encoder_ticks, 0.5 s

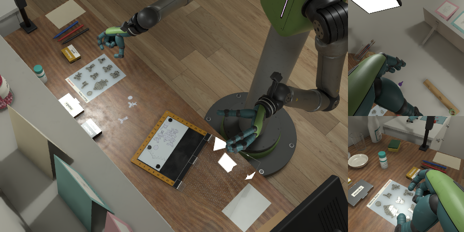R joints 40 12 -37 85 -4 -80 100, 697 -121 163, 44 34 -83, 57 -82 -3, 33, tips 15 14 109, 15 80 111, 6 44 75, -10 40 66, -22 39 60. L joints -12 13 22 140 -12 -42 103, 468 402 374, 98 -17 -5, -18 -96 -20, 96, tips 15 12 123, 21 -106 124, 4 -106 125, -13 -107 122, -28 -104 102. Camera 821 882 1479, -18 -45 -88, -94 33 2
2499,2189,1627,3010,2002,1135,3190,33,15,14,109,15,80,111,6,44,75,-10,40,66,-22,39,60,1916,2193,2293,3641,1909,1574,3225,96,15,12,123,21,-106,124,4,-106,125,-13,-107,122,-28,-104,102

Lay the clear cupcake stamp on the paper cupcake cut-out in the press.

2545,2115,1568,2779,1948,1178,3262,34,16,13,109,15,80,111,6,44,75,-10,40,67,-21,40,60,1916,2193,2294,3641,1909,1574,3225,96,15,12,123,21,-106,124,4,-106,125,-13,-107,122,-28,-104,102
